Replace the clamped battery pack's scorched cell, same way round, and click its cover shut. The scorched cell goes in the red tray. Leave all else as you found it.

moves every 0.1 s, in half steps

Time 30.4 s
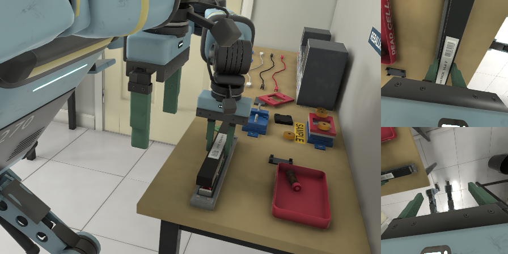C525 R494554367500600500474500403110e458514300 L527598435499600500403499526030e517536511

L504534498
L500534500
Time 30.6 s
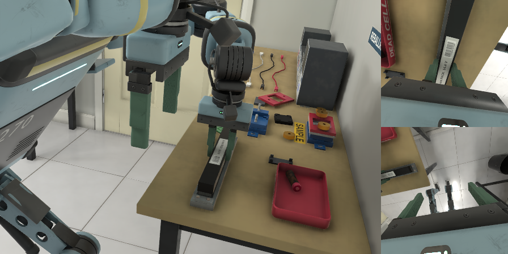C525 R494554367500600500474500403110e458514300 L528602435500600500403500526030e518538511

L500528500
L500530500
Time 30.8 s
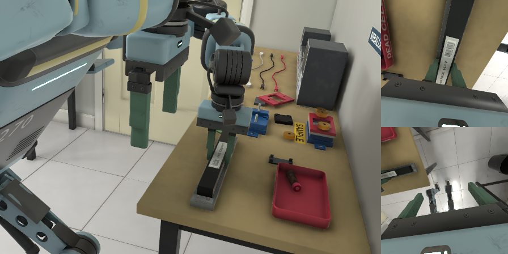C525 R494554367500600500474500403110e458514300 L528603435500600500403500525030e518538511

L500538500
L500540500
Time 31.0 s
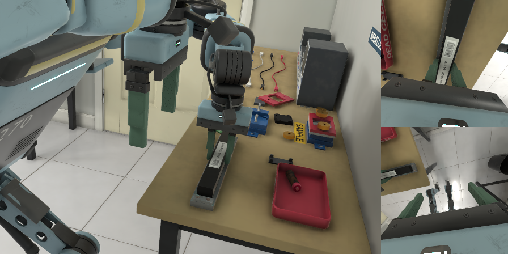C525 R494554367500600500474500403110e458514300 L528603435500600500403500525030e518539511

hold
hold
L500530500
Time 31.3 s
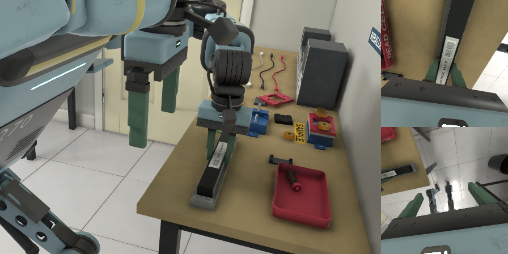C525 R494554367500600500474500403110e458514300 L528603435500600500403500526030e518539511

L500520500
L500508500
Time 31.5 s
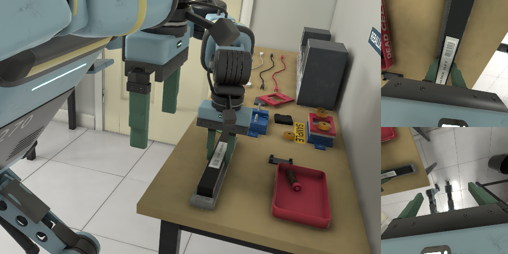C525 R494554367500600500474500403110e458514300 L528603435500600500403500526030e518539511

L500498500
hold
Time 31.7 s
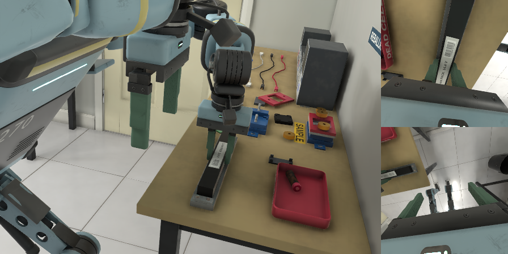C525 R494554367500600500474500403110e457514300 L528603435500600500403500526030e518539511

L500496500
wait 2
L500496500500500500519
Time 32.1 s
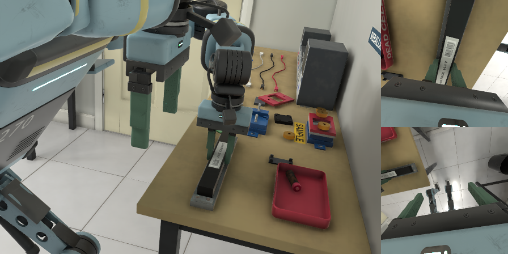C525 R494554367500600500474500403110e458514300 L528603435500600500403500526030e518539511

hold
hold
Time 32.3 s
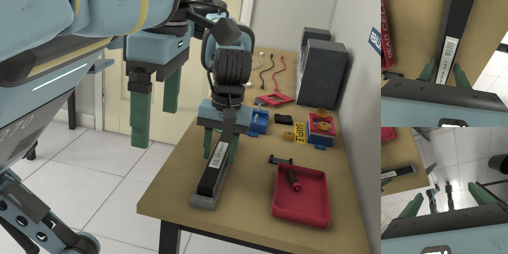C525 R494554367500600500474500403110e458514300 L528603435500600500403500526049e518539511

hold
L500494500
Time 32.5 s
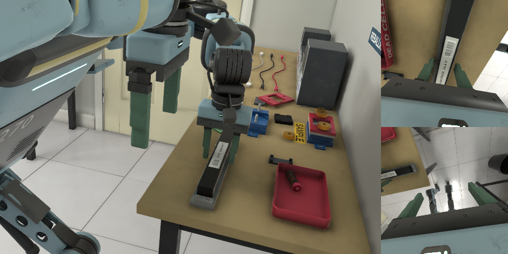C525 R494554367500600500474500403110e458514300 L528603435500600500403500526049e518539511

L500482500
L499462502
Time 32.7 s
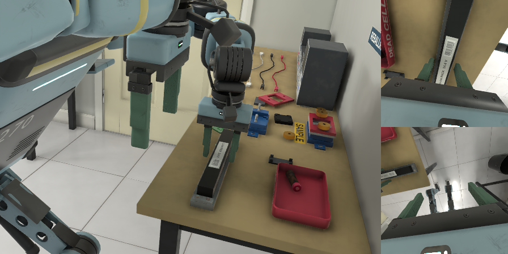C525 R494554367500600500474500403110e458514300 L528601435500600500403500526049e517538511

L496438502e492464504
L488426503
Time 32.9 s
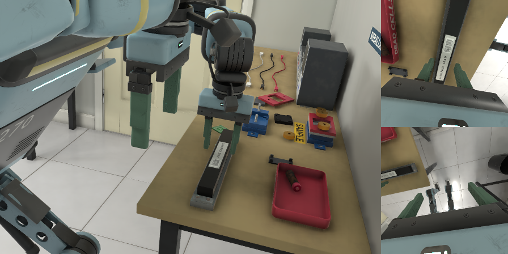C525 R494554367500600500474500403110e458514300 L527594435500600500403500525049e517534512

L475424506501500498500
L474438508
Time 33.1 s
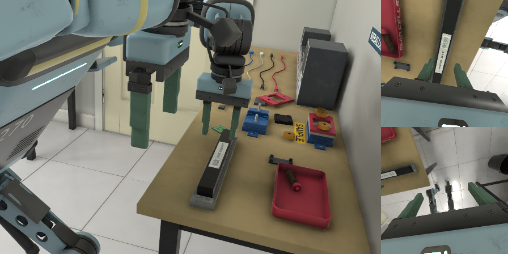C525 R494554367500600500474500403110e458514300 L525586436500600500403500526049e515530513

L481456506
L488478503
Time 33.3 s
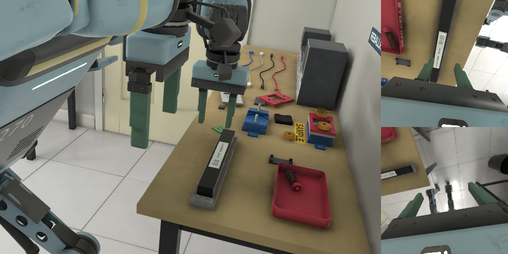C525 R494554367500600500474500403110e458514300 L522581436501600500403501526049e514528514

L494492501
hold
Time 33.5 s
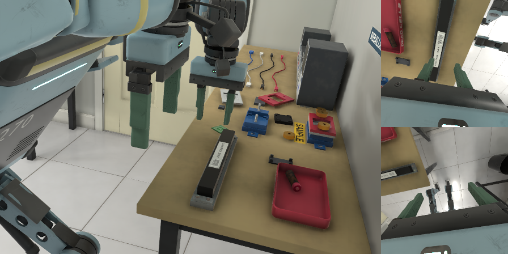C525 R494554367500600500474500403110e458514300 L522580437500600500403500526049e514527514

hold
hold
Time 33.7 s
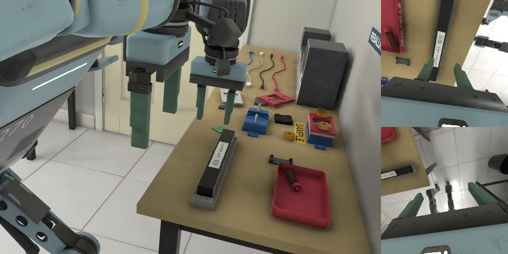C525 R494554367500600500474500403110e458514300 L522580437500600500403500526049e514527514

hold
hold
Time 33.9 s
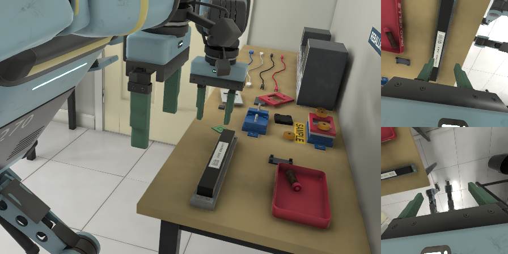C525 R494554367500600500474500403110e458514300 L522580437500600500403500526049e514527514

hold
hold
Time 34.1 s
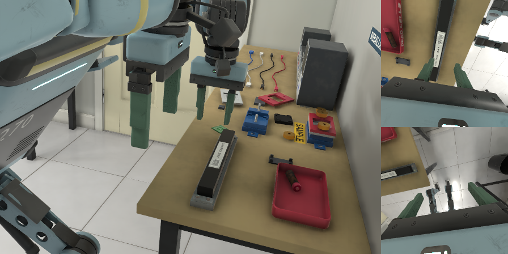C525 R494554367500600500474500403110e458514300 L522580437500600500403500526049e514527514

hold
hold
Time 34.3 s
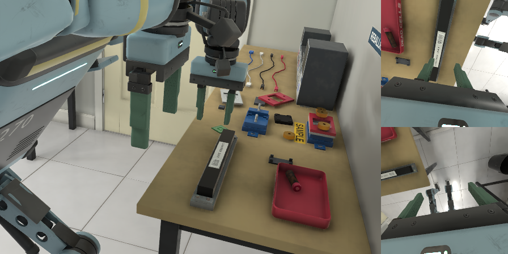C525 R494554367500600500474500403110e458514300 L522580437500600500403500526049e514527514

done
